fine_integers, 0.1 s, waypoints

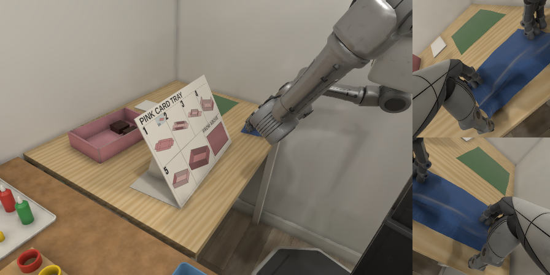R 530 -278 21, -9 -2 -100, 97 22 -9, 78, tips 11 4 134, 25 98 136, 7 98 135, -12 99 131. L 483 -97 21, -10 -2 -100, -99 -11 10, 80, tips 11 -3 134, 25 -99 135, 7 -99 135, -12 -99 131. Base. Camera -43 835 630, 57 -62 -54, -70 -71 7
52968,-27846,2097,-19299,-24042,1128,7829,1090,383,13427,2484,9825,13564,676,9839,13501,-1162,9888,13125,48309,-9695,2104,22856,-20356,-925,7971,1077,-293,13405,2508,-9893,13536,655,-9875,13484,-1180,-9930,13145,0,0,0

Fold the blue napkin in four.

51788,-28309,1984,-19276,-23981,1194,7836,1134,372,13431,2478,9764,13562,667,9885,13541,-1157,9907,13124,47523,-9961,1929,22827,-20326,-992,7938,1041,-298,13402,2406,-9798,13536,640,-9901,13519,-1175,-9949,13144,29,-19,-1
